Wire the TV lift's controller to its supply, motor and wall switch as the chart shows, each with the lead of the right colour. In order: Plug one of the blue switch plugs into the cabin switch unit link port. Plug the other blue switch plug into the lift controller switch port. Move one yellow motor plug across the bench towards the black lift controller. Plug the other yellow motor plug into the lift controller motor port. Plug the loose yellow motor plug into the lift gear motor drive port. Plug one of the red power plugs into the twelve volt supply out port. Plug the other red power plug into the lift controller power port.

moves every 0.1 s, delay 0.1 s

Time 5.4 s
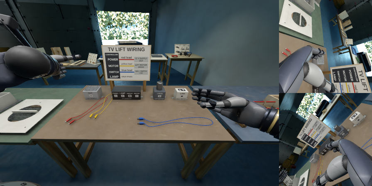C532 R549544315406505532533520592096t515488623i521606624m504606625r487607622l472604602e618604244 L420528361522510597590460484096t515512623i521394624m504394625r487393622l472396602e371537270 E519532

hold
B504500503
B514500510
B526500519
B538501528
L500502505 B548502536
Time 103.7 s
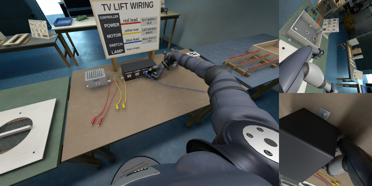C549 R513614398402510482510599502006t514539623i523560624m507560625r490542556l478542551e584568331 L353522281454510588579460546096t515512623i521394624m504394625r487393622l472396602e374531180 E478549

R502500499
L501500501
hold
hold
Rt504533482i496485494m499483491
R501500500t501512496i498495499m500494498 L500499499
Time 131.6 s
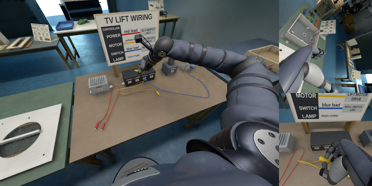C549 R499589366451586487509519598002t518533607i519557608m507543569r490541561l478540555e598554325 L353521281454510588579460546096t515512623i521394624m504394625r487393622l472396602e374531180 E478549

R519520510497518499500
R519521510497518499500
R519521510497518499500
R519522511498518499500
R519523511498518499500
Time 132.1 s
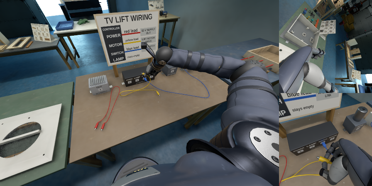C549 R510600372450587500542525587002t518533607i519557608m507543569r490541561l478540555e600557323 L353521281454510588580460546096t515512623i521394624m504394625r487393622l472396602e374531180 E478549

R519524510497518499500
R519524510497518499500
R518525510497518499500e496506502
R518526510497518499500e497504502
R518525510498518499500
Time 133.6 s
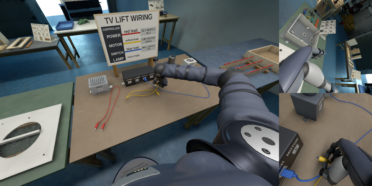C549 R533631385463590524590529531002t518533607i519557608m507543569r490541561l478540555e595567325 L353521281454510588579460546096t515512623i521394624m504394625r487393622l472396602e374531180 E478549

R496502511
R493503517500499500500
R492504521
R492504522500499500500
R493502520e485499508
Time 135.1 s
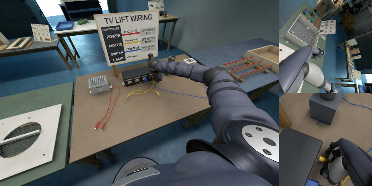C549 R526633402462590524590529532000t518535605i519557608m507544566r490542558l478541553e582569332 L353522281454510588580460546096t515512623i521394624m504394625r487393622l472396602e374531180 E478549

R493498509t503519489i504482488l500500498
R492498510t504521488i505480486m500501499
R492498510t505523486i506477484
R492498509t505523484i506476482
R492499508501499501500t505523484r500500499 L498501501
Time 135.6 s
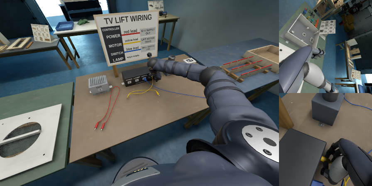C549 R525633404463590523590529532000t516536605i518557608m507545563r490543556l478541551e579569333 L353521281454510588580460546096t515512623i521394624m504394625r487393622l472396602e374531180 E478549

R492500508
R492498508
R493496508
R493497508
R493498507
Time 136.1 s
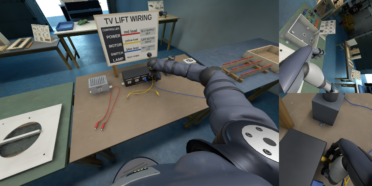C549 R525633405462590524590529532000t515537605i518558608m507545563r490543556l478541551e579570333 L353521281454510588580460546096t515512623i521394624m504394625r487393622l472396602e374532181 E478549

R496499504 L498502504
R499500501
R501501499
R501501498
hold
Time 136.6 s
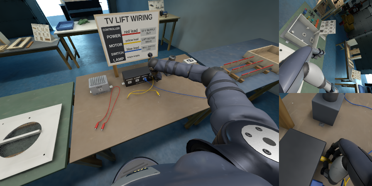C549 R526633403462589524590530533000t517536605i518557608m507545563r490543556l478541551e581570332 L354522281454510588580460546096t515512623i521394624m504394625r487393622l472396602e374531180 E478549

R501501499t503521485i505477483
Rt502518489i504481487m500500499l500501500 L500500501
Rt503520487i505479485
Rt503522485i505477483
Rt503523483i505476482
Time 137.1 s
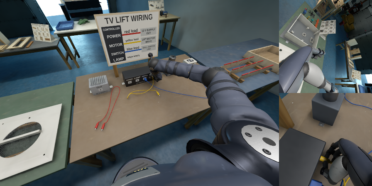C549 R526633403462589524590530533000t517536606i519557608m507545562r490543556l478542550e582570332 L353522282454511588579460546096t515512623i521394624m504394625r487393622l472396602e374531180 E478549

R501500499 L501499499
R500500499t502519488i504481487 L500499498
Rt500507496i501493496
R500500499t500499500i500501500
R499500499t500498500i500502500
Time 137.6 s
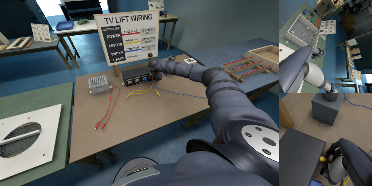C549 R526633403462589524590530533001t517535606i518557608m507545562r490543556l478542550e582570332 L353522281454511588580460546096t515512623i521394624m504394625r487393622l472396602e374532180 E478549

Rt500496501i500503500 L501500500
R500499500t500496500i499503500
R502496499t500491501i499509499m500499505r500498504l500500503
R505489496t500494501i499508499m500498507r500499504l500499504
R508483492t500498500i500503499m500498508r500498507l501497506e515489495
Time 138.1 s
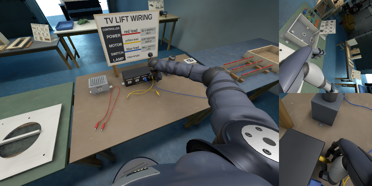C549 R526632402462589524590530533012t517527607i518566608m507544565r490542558l478542552e582569331 L354522281454510588579460546096t515512623i521394624m504394625r487393622l472396602e374531180 E478549

R511475488500499501500m499500506l501499503e520486493
R512470485m499501505r500500503l501498503e522486491
R511472485501496500500r500500502l501499503
R509478487501492500500m500500502r500500502
R506487491501488500500r500500502
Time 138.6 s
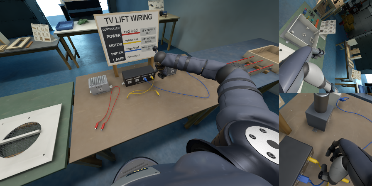C549 R532618395460589523588530538013t517527606i518567607m506544574r490541564l479539558e592563328 L354521281454510588580460546096t515512623i521394624m504394625r487393622l472396602e374531180 E478549

R502495496502485501500l500500501
R501500498503483501500r500500501
R501501497503482501500
R501501497502482501500
R501501498502482501500
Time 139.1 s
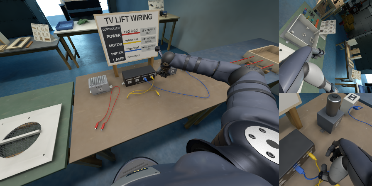C549 R533616393453587514572528564012t517527606i518567607m506543574r490540566l479539560e601561322 L354521281454510588580460546096t515512623i521394624m504394625r487393622l472396602e374531180 E478549

R501501498503482501500
R501501498503482501500
R502501498503482501500
R501501498503482501500
R501501497502483501500e508495493
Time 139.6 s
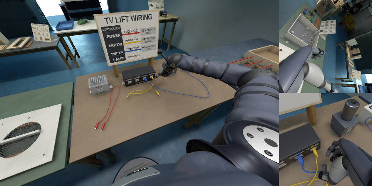C549 R533616391450586501545525586012t517527606i518567607m506543574r490540566l479539560e607561317 L354521281454510588580460546096t515512623i521394624m504394625r487393622l472396602e374531180 E478549

R501501498502483501500
R500501498503482501500
R500502498503483501500
R501501499502490501500
hold
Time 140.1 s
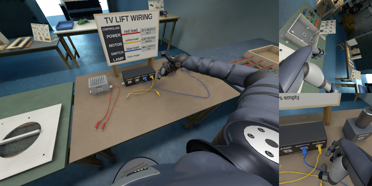C549 R533617389450586489515521597012t517527606i518567607m506543574r490540566l479539560e610560314 L354521281454510588580460546096t515512623i521394624m504394625r487393622l472396602e374531180 E478549

hold
hold
R500501499501493500500
R500502498502485500500
R500502498502482501500
R500502497502482501500
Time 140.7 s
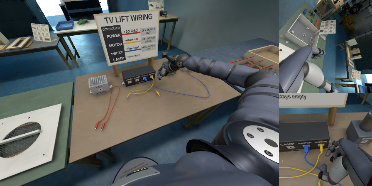C549 R533617389451586484503520598012t517527606i518567607m506543574r490540566l479539560e611560313 L354521281454510588580460546096t515512623i521394624m504394625r487393622l472396602e374531180 E478549

R500502498503482501500
R500502498503482501500
R500502497503482501500
R500502497503482501500
R500503498503482501500
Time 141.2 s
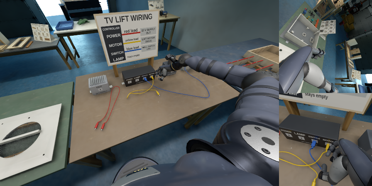C549 R534618387457586472469515594012t517527606i518567607m506543574r490540566l479539560e610562314 L354521281454510588580460546096t515512623i521394624m504394625r487393622l472396602e374531180 E478549

R499503498503482501500
R499503497502482501500
R500503497503482501500
R500504497503482500500e490503508
R499503497503482500500e489502509
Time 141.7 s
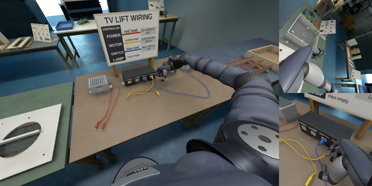C549 R534620385467587464439509578012t517527606i518567607m506543574r490540566l479539560e606566317 L354521281454510588580460546096t515512623i521394624m504394625r487393622l472396602e374531180 E478549

R499503497503482501500
R499504497502482501500
R500504498502482501500
R500504497503482501500
R499504496503483500500
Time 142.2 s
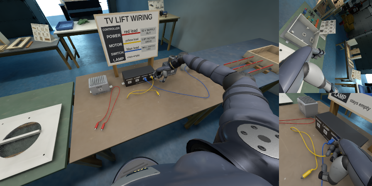C549 R534622383479589459415505553012t517527606i518567607m506543574r490540566l479539560e599569322 L354522281454510588580460546096t515512623i521394624m504394625r487393622l472396602e374531180 E478549

R499503497503483500500
R499503497502482501500
R499504497502482501500
R499504497503482500500
R500504497503482500500
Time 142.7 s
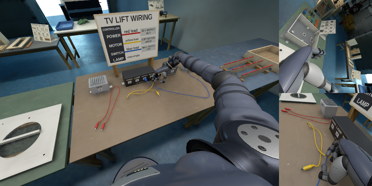C549 R534625381492591458402501522012t517527606i518567607m506543574r490540566l479539560e590571327 L354522281454510588579460546096t515512623i521394624m504394625r487393622l472396602e374531180 E478549

R500504496502482501500
R499505496502483501500e483498508
R499504496503484500500
R500503497502485500500
R500503498501489500500
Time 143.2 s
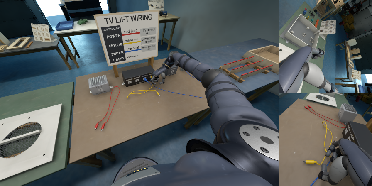C549 R534627380504593463401500488012t517527606i518567607m506543574r490540566l479539560e581571331 L354522281454511588579460546096t515512623i521394624m504394625r487393622l472396602e374531180 E478549

R499501499501493500500
R500500499
hold
hold
hold
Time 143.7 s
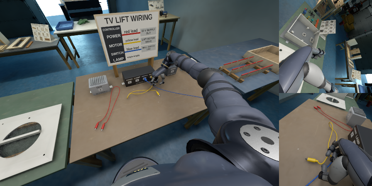C549 R534628379508593465403500476012t517527606i518567607m506543574r490540566l479539560e578572333 L354522281454510588580460546096t515512623i521394624m504394625r487393622l472396602e374532180 E478549

R500504496500498500500
R500508492500495500500
R500513486500491500500
R499517481500488500500
R500518483500490500500
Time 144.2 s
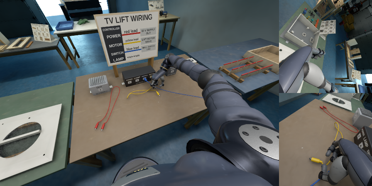C549 R534633374512593466406500467012t517527606i518567607m506543574r490540566l479539560e579573332 L354522281454510588580460546096t515512623i521394624m504394625r487393622l472396602e374532180 E478549

R500517487500493500500
R501516492500496500500
R501514496
R500511498
R500507499t500504500i500496500
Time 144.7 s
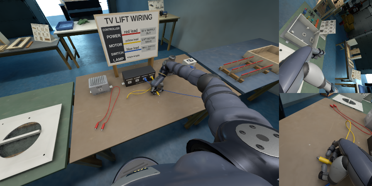C549 R535641369515593467409500458012t517527606i518567607m506543574r490540566l479539560e579577330 L354522281454510588580460546096t515512623i521394624m504394625r487393622l472396602e374532180 E478549

R500504500t500505500
Ri500495500
Ri501495500
Ri501495500
Rt500502500
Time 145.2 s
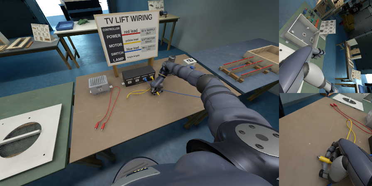C549 R535643369515593467409500458005t518532606i518560608m506543574r490540566l479539560e579578330 L354522281454510588580460546096t515512623i521394624m504394625r487393622l472396602e374532180 E478549

Rt500503500
Rt500499500
Rt500507497i501492496m500500498r500500498l500500499
Rt501514493i502486492m500500497r500500497l501500497
R501497500t502516492i503485491m500500497
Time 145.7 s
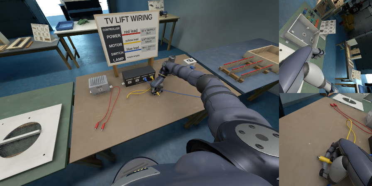C549 R535643369515593467409500458001t518534606i519557607m506543573r490541565l479539559e579578330 L354522281454510588580460546096t515512623i521394624m504394625r487393622l472396602e374532180 E478549

R500492501t501512495i500489494m500500497r500500497l501501497
R500485502500501500500t501507498i498493497m500500497r500500497
R501481502499503500500t501503499i501495499m500500497r500500497l500500498
R504482503499507500500i501496498m500500497r500500497l500500498e511489499
R506486504500511500500t501503498i501497498m500500497l500500498
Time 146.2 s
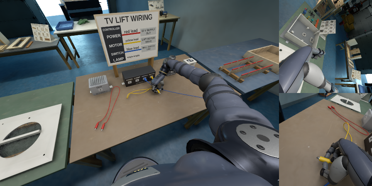C549 R535636370514593466408500461001t517534606i518557608m506544568r490540560l479540555e581576330 L354522281454510588579460546096t515512623i521394624m504394625r487393622l472396602e374531180 E478549

R509490504500515500500t501502499m500501498r499501499l500501499
R511493504500517500500m500501500
R512495505500518500500m500500501r500501501l500500501
R511495505500518500500t500502499m500500502
R511495505500518500500
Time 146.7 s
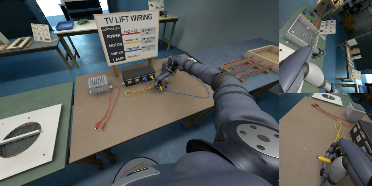C549 R540631373504593464400500491002t518534606i519557608m506544566r490541560l478540554e591572326 L354521281454510588580460546096t515512623i521394624m504394625r487393622l472396602e374531180 E478549

R511495505500518500500
R511495504500518500500
R511496504500518500500
R511496505500518500500
R511496504500518500500
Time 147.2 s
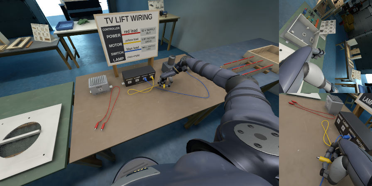C549 R545629375491593464403501525002t517534606i519557608m506544568r490541560l479540554e602570319 L354521281454510588580460546096t515512623i521394624m504394625r487393622l472396602e374531180 E478549

R511496504500518500500
R511496505501518500500
R510496505501518500500e515489487
R510497505500518500500
R510497505500518500500
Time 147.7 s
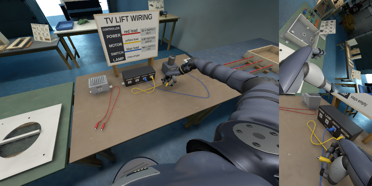C549 R551627378480593470418501557002t517534606i519557608m506544568r490541560l479540554e611566311 L354522281454510588580460546096t515512623i521394624m504394625r487393622l472396602e374531180 E478549

R511498504500518500500
R511498505500518500500
R510498505500518500500
R510498505501517500500
R509498505501516500500
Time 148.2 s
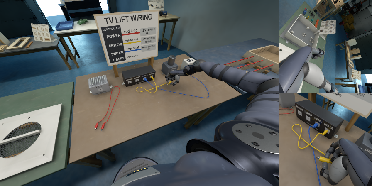C549 R556626381471593479442501582002t517534606i519557608m506544568r490541560l479540554e617562304 L354522281454510588580460546096t515512623i521394624m504394625r487393622l472396602e374531180 E478549

R505499503500510500500
hold
hold
R500500500500500500500
R501500500500502500500
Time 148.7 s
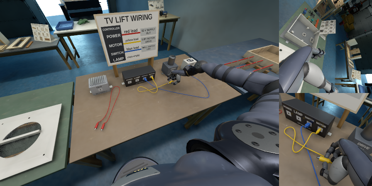C549 R558625383468593482453500588002t517534606i519557608m506544568r490541560l479540554e620560301 L354522281454510588580460546096t515512623i521394624m504394625r487393622l472396602e374531180 E478549

R505500502500508500500
R508499505500514500500
R509499506500517499500
R509500506500518499500
R509500506500519500500
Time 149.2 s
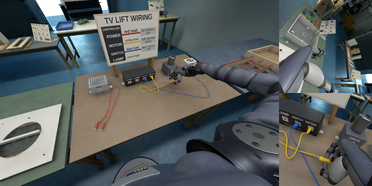C549 R561625385466593490473501596002t517534606i519557608m506544568r490541560l479540554e621559299 L354522281454510588580460546096t515512623i521394624m504394625r487393622l472396602e374531180 E478549

R509500506500518500500
R509500506500518500500
R509501506500518500500
R509502506500518500500
R508501507500519500500
